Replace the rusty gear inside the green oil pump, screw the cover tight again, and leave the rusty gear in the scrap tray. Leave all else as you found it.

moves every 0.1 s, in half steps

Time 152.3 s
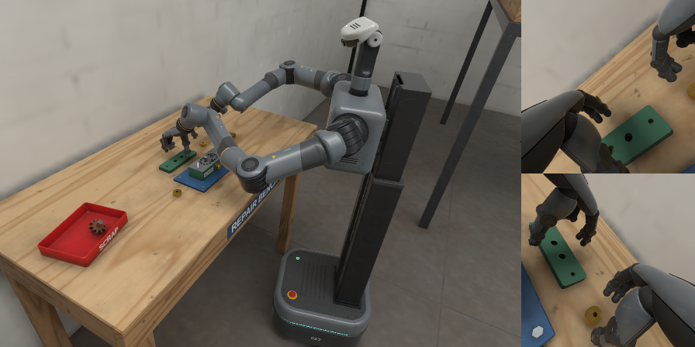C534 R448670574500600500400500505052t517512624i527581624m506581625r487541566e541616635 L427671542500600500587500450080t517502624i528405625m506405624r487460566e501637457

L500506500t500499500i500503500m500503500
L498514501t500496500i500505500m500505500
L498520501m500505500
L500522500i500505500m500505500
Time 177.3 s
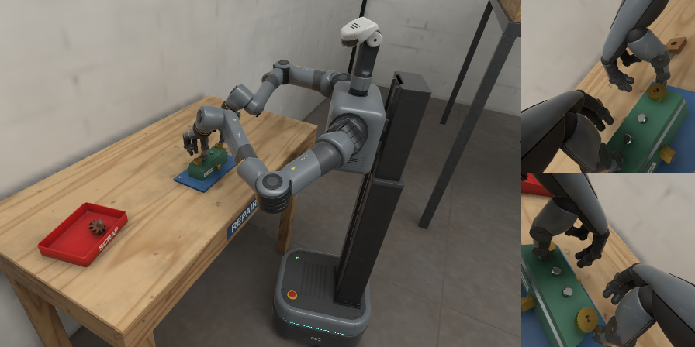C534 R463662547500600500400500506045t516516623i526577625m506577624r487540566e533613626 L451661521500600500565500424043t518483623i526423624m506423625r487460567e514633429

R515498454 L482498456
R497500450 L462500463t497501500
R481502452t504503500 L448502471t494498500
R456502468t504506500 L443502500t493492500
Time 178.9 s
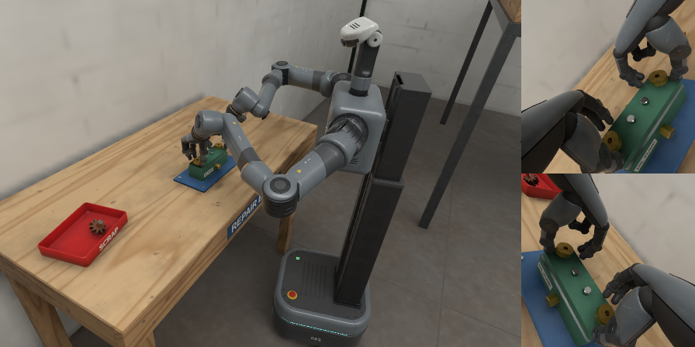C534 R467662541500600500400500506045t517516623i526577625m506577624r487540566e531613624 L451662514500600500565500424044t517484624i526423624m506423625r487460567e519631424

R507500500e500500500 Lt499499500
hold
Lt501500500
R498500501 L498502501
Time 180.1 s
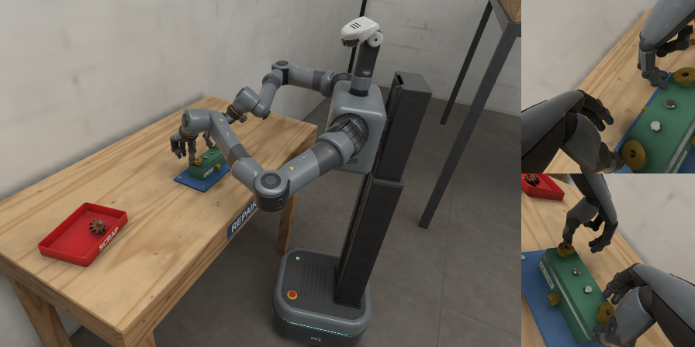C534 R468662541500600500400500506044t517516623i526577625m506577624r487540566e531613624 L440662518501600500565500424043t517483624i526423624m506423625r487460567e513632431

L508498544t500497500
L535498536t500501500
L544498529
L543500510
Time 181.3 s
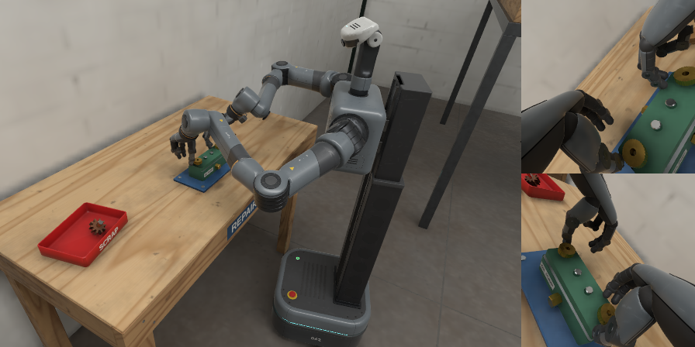C534 R467662540500600500400500505044t517516623i526577625m506577624r487540566e531613624 L440662517501600500565500424045t515484623i526423624m506423625r487460567e513632430

R502500506 L508498547t500497500
L537496540t502500500
L544498532
L543502510t503503500
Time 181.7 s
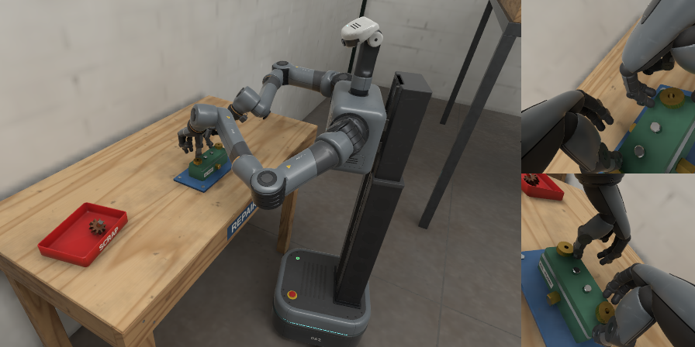C534 R468662541500600500400500506044t517516623i526577625m506577624r487540566e531614624 L447661526500600500565500424043t516483623i526423624m506423625r487460567e511633434

R499500498 L539502476
L524498455
L495498454t499501500
L486500461
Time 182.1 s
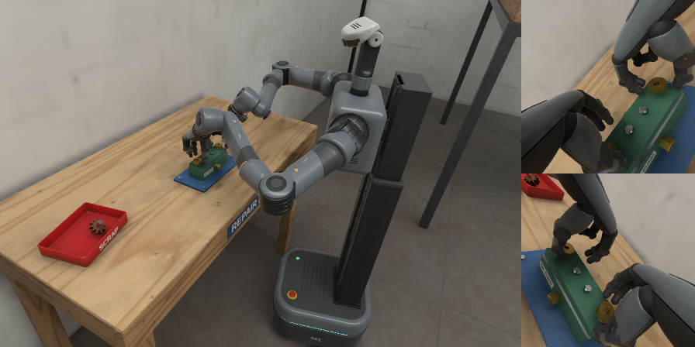C534 R468661541500600500400500506044t517516623i526577625m506577624r487540566e531614624 L451661518500600500565500424046t521486623i526423624m506423625r487460567e516632427

L498500467t495499500
L506500475t494497500
Lt498498500
Lt500499500
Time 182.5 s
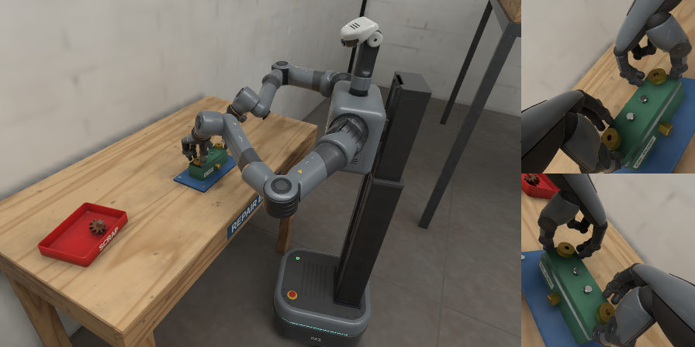C534 R468662541500600500400500506044t517516623i526577625m506577624r487540566e531614624 L451662513500600500565500424044t516483623i526423624m506423625r487460567e519631423

Lt501500500
hold
R500500500500480500500t500505500i499495500m500495500 L498500501500480500500t501495500i500505500m500506500
R502500499500442500500t500511500i499489500m500489500 L500500500498442501500t501489500i499511500m500511500
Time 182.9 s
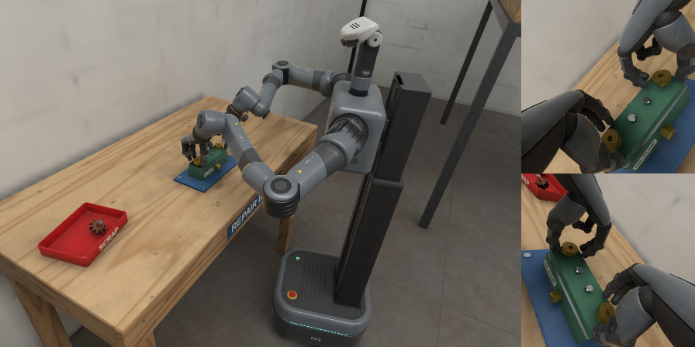C534 R468662541500600500400501493040t517519623i526575625m506575624r487540566e532613625 L451662513500600500574500433039t517481623i526426625m506426625r487460567e519631423

R503498500498438501500t500511500i499488500m500489500 L501500502498438501500t500488500i499511500m500512500
R500496503498468501500t500504500i500498500m500498500 L500496503501468502500t500495499i500502500m500503499
R498500501t502520494i499492498m500493497r500500498 Lt502478493i499508497m500508496r500500498
Rt504539482i499482493m500484492r500500497 Lt506459481i499517493m500516491r500500497
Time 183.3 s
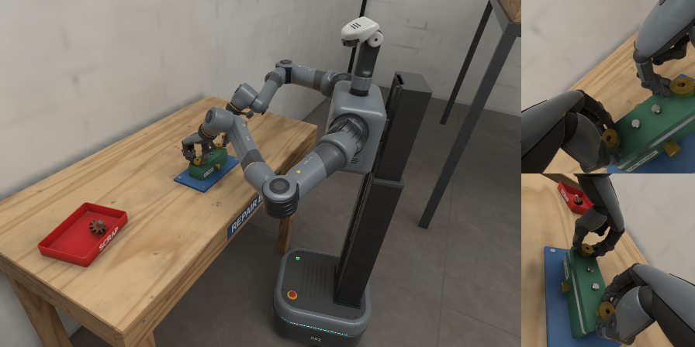C534 R468662541500600500404500471023t517527623i525566624m506567623r487540566e535613629 L452662514500600500587500451023t516474623i525434623m506435623r487460566e518633424

Rt507551470i498474489m500476488 L498500501500500500500t509448470i498525490m500523488r500500497
Rr500500497 L497498502r500500497
Rt509550469i498472488m500474487r500500497 Lt510449469i498526489m500525487r500500497
Lr500500497
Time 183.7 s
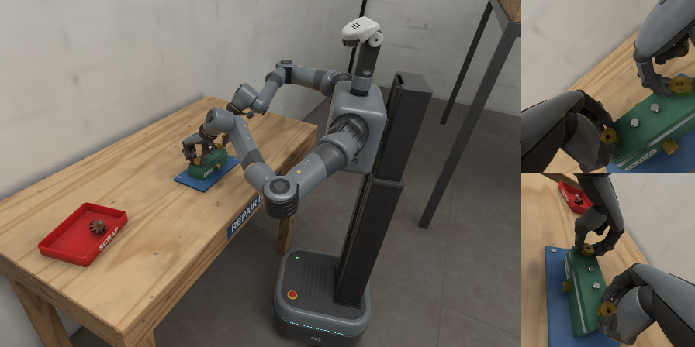C534 R469662541500600500404500471021t516529623i525565624m506566623r487540562e535613630 L452662514500600500587500451020t515472622i525435623m506435623r487460562e519633424

Rt509548472i498474489m500475488r500500497 Lt510451471i498525490m500525488r500500497
Rt508543477i498477492m500479491 Lt509455476i498522492m500522490r500500497
R496500501500510500500t507538482i498481493m500482492r500501497e498494497 L496498501500510500500t508459480i498519493m500519492
R496500501500528500500t506532487i499485495m500485494r500501497e486494485 L496498501500530500500t507464485i499516495m500516494r500499498
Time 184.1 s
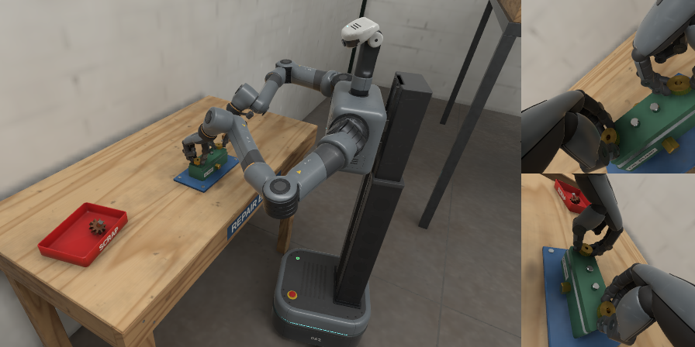C534 R469662541500600500403500477021t516528623i525565624m506566623r487541559e535613629 L452661513500600500584500446020t516473623i525435624m506436623r487460559e519633424

R496500501500542500500t505525491i499488496m500488496 L497498502500542500500t505470489i499513496m500513495r500499498
R496500501500548500500t504519494i499491497m500491497r500501498 L498500504500546500500t503474491i499511497m500510496
R497500502500548500500t504517495i499492498m500493498 L498500504502548499500t500478493i499509497m500508497r500499499
R497502502500546500500t504519494m500491497r500501499 L501498504502548499500t498480494m500507498
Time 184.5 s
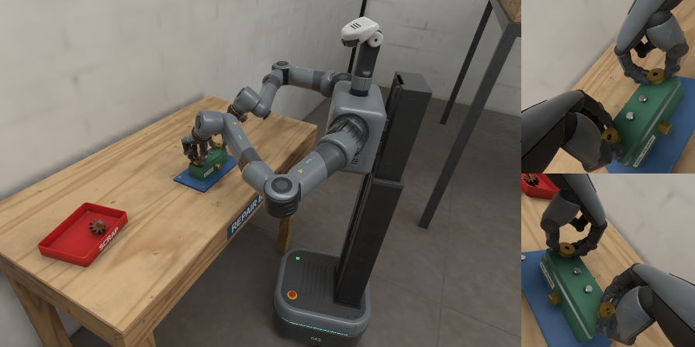C534 R468662541500600499401500510023t516527623i525565624m506566624r487542556e531614624 L451661513500600500562500421021t520473623i525434624m506437623r487458557e519630423

R498502504500548500500t506528490i499487496m500487495r500501500 L502498506500550500500t498473491i499512496m500509496r500498499
R498500504501548502500t507537484i499483494m500483493e477500462 L502498506501550502500t498468487i499516494m500512494
R498500504503548500500t509542479i498480492m500480491 L502498506503548500500t499462483i499519493m500515492
R498500507502548499500t509544478i498480492m500479490 L502498506502548499500t500460481i498520493m500517492
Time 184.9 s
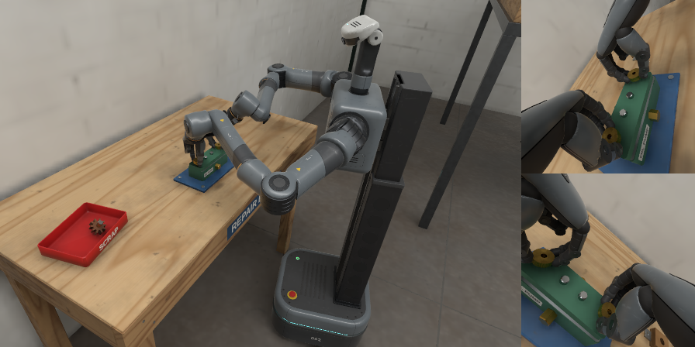C534 R468662540500600500410500544020t517529623i525563624m506567624r486543556e526614616 L451662513500600500531500405020t521472623i525434624m506437623r486457556e517629425

R500500510500548500500t507542479e482502466 L503498508500550500500t500458479i498521492
R503500510500548500500t507541480i499483493e481482464 L505498506500550500500i498522492m500517492
R503500510502538499500t508538482i499485494m500480491e487476472 L505496506502538499500t498460481i498521492e481502522
Rt508534486i499487496m500482493e496486488 L505498506500520500500t497462483i498520493m500516493e492492509
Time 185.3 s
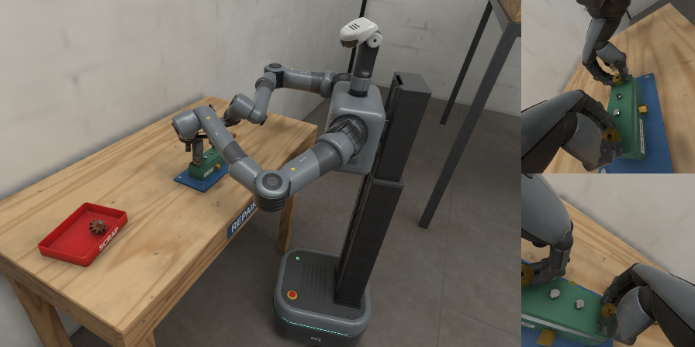C534 R467662540500600500426500567020t515528623i525562623m506567624r486543556e522612609 L451662513500600500503500400020t521472623i525434624m506437623r486457556e513631429

R506500511t508531488i499490497m500484494 Lt496465484i499519493m500514493e497494502
R506500511500504500500t507528490i499491498m500486495 L505498506500504500500t495468486i499517494m500513494
Rt506525491i499492497m500487495 Lt494470488i499516495m500512495
Rt505522493i499493498m500488496 Lt493471488i499515495m500511495
